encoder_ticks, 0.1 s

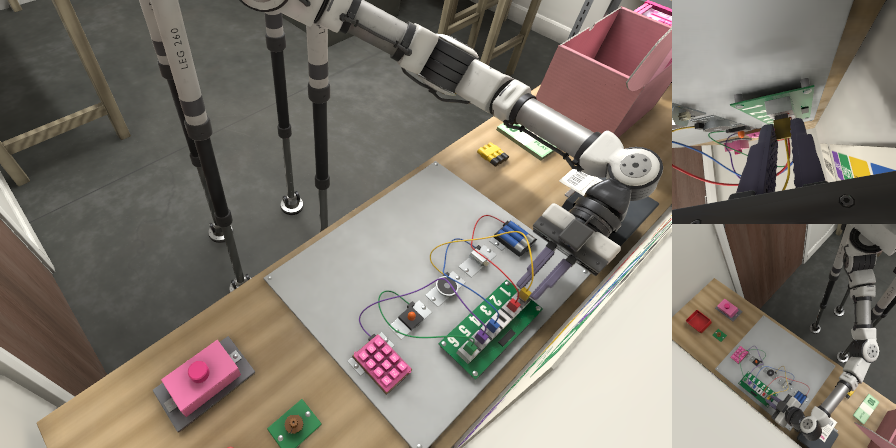R joints -60 64 68 58 67 87 -95, 829 166 44, 19 -81 -55, 97 23 0, 14. Torso joints 638. Base. Camera 982 -265 632, -53 30 -79, 47 88 2
1367,2779,2825,2706,2809,3041,965,14,638,0,0,2048

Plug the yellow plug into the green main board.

1371,2774,2833,2696,2817,3039,972,0,637,0,0,2048
